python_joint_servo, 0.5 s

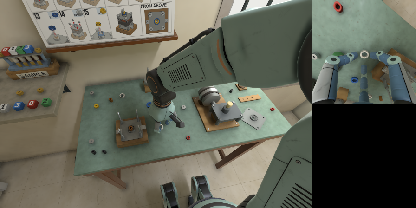R joints -19 4 125 -6 41 -66, 329 119 41, 0 0 -100, 1 100 0, 34, tips 0 -25 147, 22 12 146, -22 12 147. Torso joints 150. Base. Camera 54 196 571, 57 -12 -81, -20 -98 0
arm.servo_j([-0.340, 0.067, 2.174, -0.101, 0.719, -1.152])
arm.gripper.move(0.034)
arm.move_thumb(0.000, -0.025, 0.147)
arm.move_index(0.022, 0.012, 0.146)
arm.move_middle(-0.022, 0.012, 0.147)
torso.move(0.150)
base.move(0.000, 0.000, 0.000)

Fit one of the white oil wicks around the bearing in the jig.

arm.servo_j([-0.339, 0.127, 2.195, -0.111, 0.640, -1.138])
arm.move_middle(-0.022, 0.013, 0.147)
